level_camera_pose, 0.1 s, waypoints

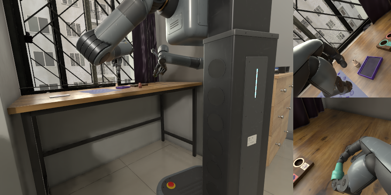R 78 3 1130, -52 80 31, 62 10 78, 20, tips 17 21 123, 26 69 125, 6 45 64, -14 43 57. L -196 -44 987, -12 94 32, 31 34 -89, 18, tips 17 -22 124, 26 -70 125, 6 -44 75, -13 -40 66. Base. Camera 854, -1 16 99, 100 5 0
R520501533448580531562510578020t500500500i500500500m500500500r500500500 L451489497488594532531534411018t500500500i500500500m500500500r500500500 B500500500

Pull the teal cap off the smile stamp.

R520500532448580531562510578005t503512498i499489498r500499500 L451489496488594532531534411019 B532501519
